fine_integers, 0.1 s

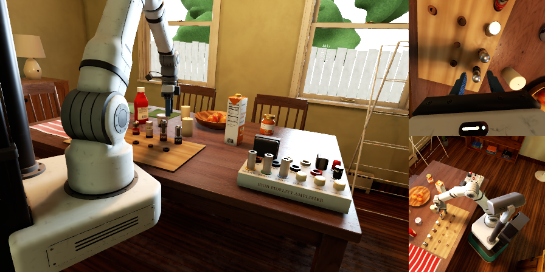R 468 320 151, 1 0 -100, 68 73 0, 48. Base. Camera -117 -536 400, 65 69 -32, 74 -67 6
46805,32042,15078,11505,29159,-37,4778,0,0,0

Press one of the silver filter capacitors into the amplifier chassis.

44815,37045,14956,11025,29437,-22,4778,15,6,-1
